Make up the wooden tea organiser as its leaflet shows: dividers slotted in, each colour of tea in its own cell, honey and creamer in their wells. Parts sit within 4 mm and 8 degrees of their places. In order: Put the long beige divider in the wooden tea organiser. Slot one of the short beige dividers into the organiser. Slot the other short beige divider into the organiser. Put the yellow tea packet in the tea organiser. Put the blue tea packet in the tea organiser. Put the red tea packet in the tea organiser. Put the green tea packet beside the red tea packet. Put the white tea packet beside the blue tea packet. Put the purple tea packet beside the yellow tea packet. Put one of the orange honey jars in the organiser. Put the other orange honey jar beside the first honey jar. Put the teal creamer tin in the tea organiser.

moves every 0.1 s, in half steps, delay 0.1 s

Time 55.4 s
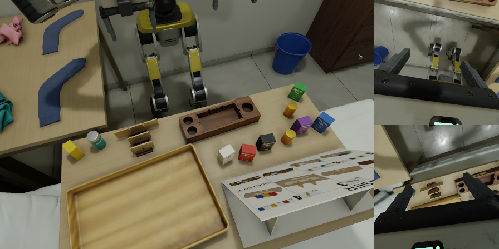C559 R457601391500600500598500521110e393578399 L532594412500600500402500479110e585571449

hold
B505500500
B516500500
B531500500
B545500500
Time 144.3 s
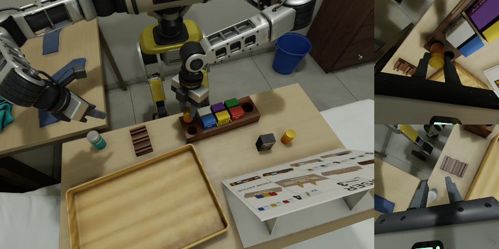C559 R430626340525590534581500441037e373585378 L494650353489599487574500433031e566583385

L499510502
L500518500
L500524500
L500532500
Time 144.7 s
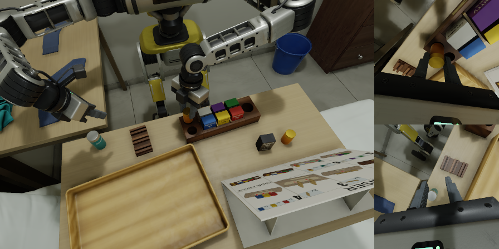C559 R430626340525590534581500441037e373585378 L494653353489599487574500433031e566585385

L500536500e497514497
L500530500e497510497
L500520500e500504500
hold
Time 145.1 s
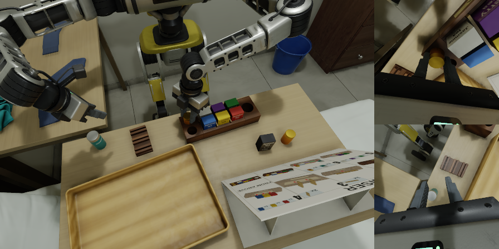C559 R430626340525591534581500441037e373585378 L494659353489599487574500433031e565587384

hold
hold
hold
L500502500500500500514
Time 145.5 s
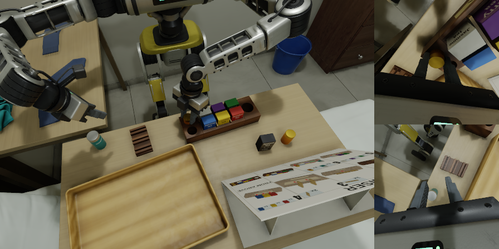C559 R430626340525590534581500441037e373585378 L494660353489599487574500433031e565587384

L500500500500500500508
L500500500
hold
L500498500
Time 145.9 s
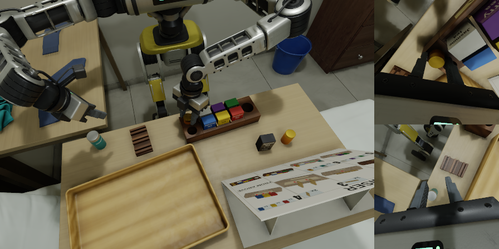C559 R430626340525590534581500441037e373585378 L494660353489599487574500433039e565587384

L500480500
L504460499500498500500
L530448492500494500500
L560446487500492500503
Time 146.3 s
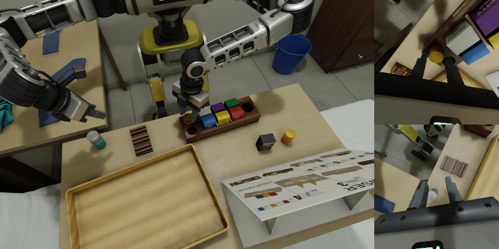C559 R430626340525590535581500441037e373585378 L496653352489599487576500435039e568584386

L585456483500492500500
L598468480500492500500
L603480480500492500500
L605486478500492500505
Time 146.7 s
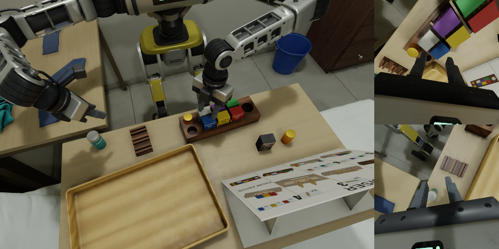C559 R430626340525590535581500441037e373585378 L516646348489598486580500439042e582581395

L607492479500492500500e552496548
L607494479500492500500e546500546
L605498478501492498500e539506542
L605504478501492498503e534508540
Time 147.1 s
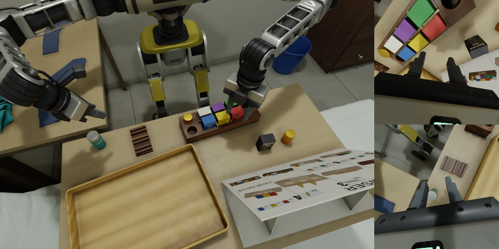C559 R430626340525591534581500441037e373584378 L539644344490598485583500444047e592582405

L607506479500492500500
L607506479500492500500
L605512478500492500500
L601518477501492498500
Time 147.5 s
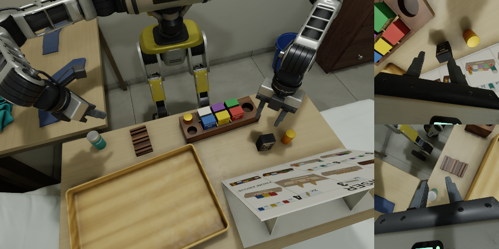C559 R430626340525590534581500441037e373585378 L562646339491598485586501449050e597584412

L592526481501490498500
L576530486500492500500
L549530490498494499500
L525526495498496499500
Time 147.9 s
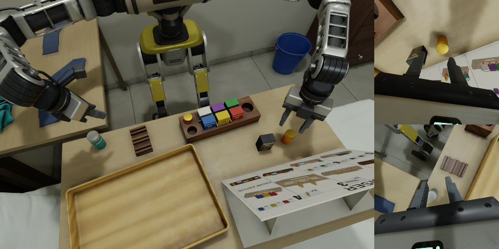C559 R430626340525591534581500441037e373585378 L578652336491598485589501454050e599588414

L509516499
L503506499
hold
hold
L498516499
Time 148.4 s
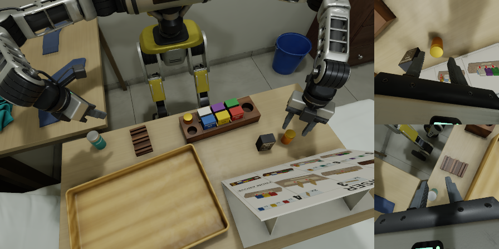C559 R430626340525590534581500441037e373585378 L579654336492598484589500455050e599589414

L496532499
L497542501
L497538501
L500526500
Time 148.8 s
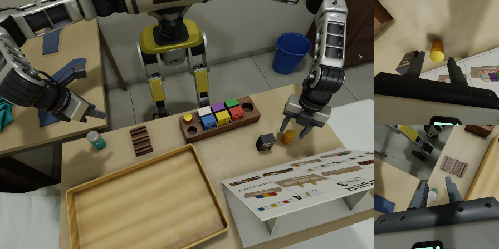C559 R430626340525590534581500441037e373585378 L578661336492598484589500455050e598592413

L500512500
L500504500
hold
hold
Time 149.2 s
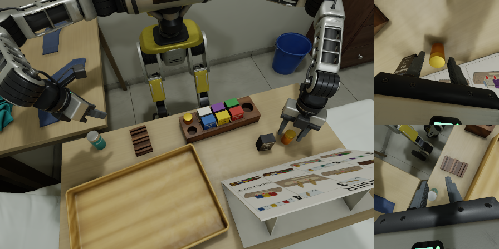C559 R430626340525591534581500441037e373585378 L578663336492598484589500455050e598593413

L500500500500500500460
L500500500500500500460
L500500500500500500464
hold
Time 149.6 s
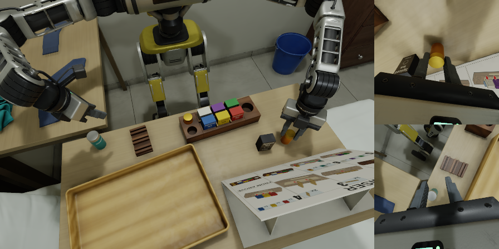C559 R430626340525590534581500441037e373585378 L578663335492598484589500455031e598593413

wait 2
L502478501
L498454499
L484430499e501464504
L465420504
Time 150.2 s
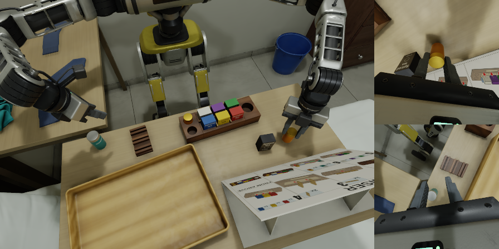C559 R430626340525591534581500441037e373585378 L578657336492598484589500455031e599589414

L437424506
L412440506
L397458508
L391468508
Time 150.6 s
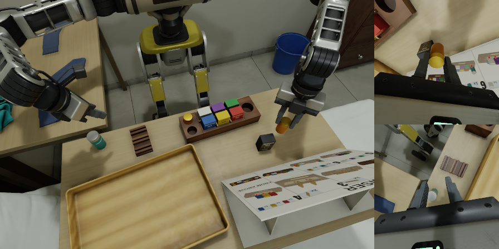C559 R430626340525590535581500441037e373585378 L563642337492598484589500455031e596583411

L390478510
L388484509
L388490509e455480455
L386496509
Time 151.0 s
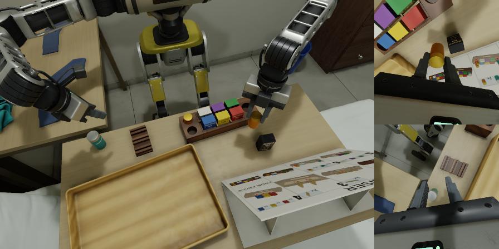C559 R430626340525591535581500441037e373585378 L539638339492598484589500455031e588579402

L386502508
L388506509
L390512510
L393520508
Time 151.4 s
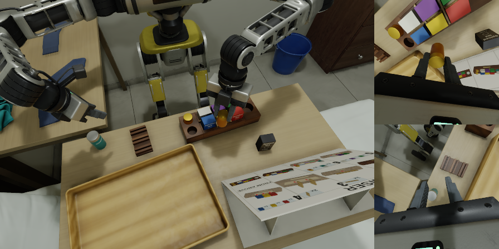C559 R430626340525591534581500441037e373585378 L515639341492598484589500455031e575577391

L408534507
L431544506
L463544503
L487534500
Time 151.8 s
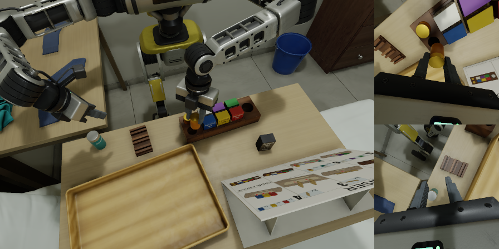C559 R430626340525591534581500441037e373585378 L497646342492599485589500455031e564581385

L500518500
hold
hold
L500500500
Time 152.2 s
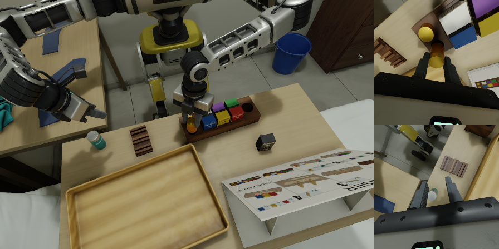C559 R430626340525591534581500441037e373585378 L497650342492598484589500455031e564582384

hold
L500506500e496496499
L500512500
L500518500
L500524500
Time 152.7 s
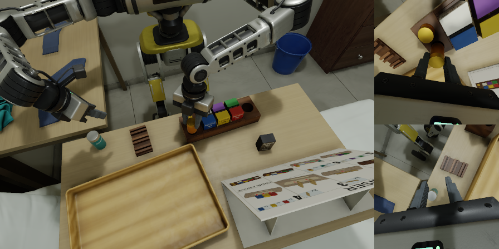C559 R430626340525591534581500441037e373585378 L497652342492598484589500455031e564583384

L500532500
L500536500
L500530500
L500520500
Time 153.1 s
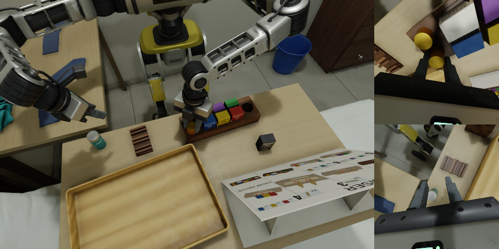C559 R430626340525590535581500441037e373585378 L497659342492598484589500455031e563586383

hold
hold
hold
L501500498500498500514
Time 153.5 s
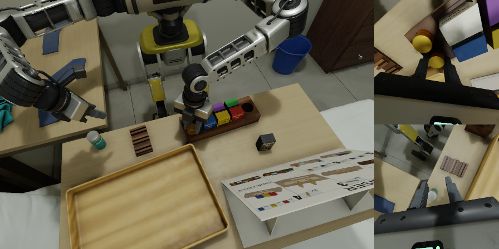C559 R430626340525590534581500441037e373585378 L497660342492598484589500455031e563587383

L501500498500498500508
L500500500
hold
R492502498500500500505 L500490500
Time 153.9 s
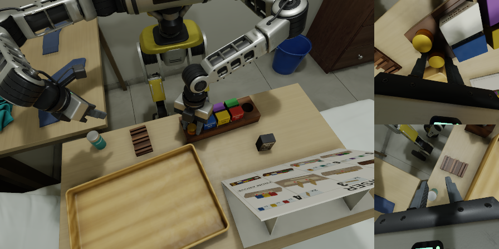C559 R430626340525590534581500441037e373585378 L497660342492598484590500456039e563587383

R478504495 L500470500
R461514492500500500515 L508446502
R447528490 L519426506
R445544489 L536418511
